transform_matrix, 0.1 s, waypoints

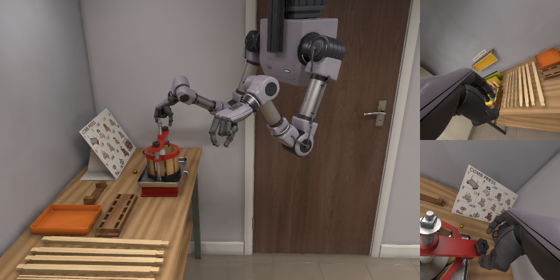R 469 -397 274, -1 0 -100, 57 -82 0, 30, tips 14 15 124, 23 77 125, 5 44 73, -11 40 64, -27 39 57. L 509 288 410, 29 6 -95, -96 0 -29, 22, tips 15 -28 124, 22 -66 126, 5 -65 125, -11 -40 66, -27 -37 60. Base. Camera 985 1205 815, -40 -84 -36, -90 44 -3
right matrix: 0.820 0.573 -0.008 0.469 0.573 -0.820 -0.002 -0.397 -0.008 -0.003 -1.000 0.274; gripper: 0.030; thumb: 0.014 0.015 0.124; index: 0.023 0.077 0.125; middle: 0.005 0.044 0.073; ring: -0.011 0.040 0.064; little: -0.027 0.039 0.057
left matrix: 0.014 -0.956 0.294 0.509 -0.998 0.005 0.064 0.288 -0.063 -0.294 -0.954 0.410; gripper: 0.022; thumb: 0.015 -0.028 0.124; index: 0.022 -0.066 0.126; middle: 0.005 -0.065 0.125; ring: -0.011 -0.040 0.066; little: -0.027 -0.037 0.060
base: 0.000 0.000 0.000

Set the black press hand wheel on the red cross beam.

right matrix: 0.820 0.572 -0.009 0.469 0.572 -0.820 -0.002 -0.397 -0.009 -0.004 -1.000 0.277; thumb: 0.015 0.015 0.124; ring: -0.012 0.041 0.066; little: -0.028 0.038 0.059
left matrix: 0.007 -0.955 0.298 0.508 -0.998 0.012 0.060 0.288 -0.061 -0.297 -0.953 0.410; gripper: 0.023
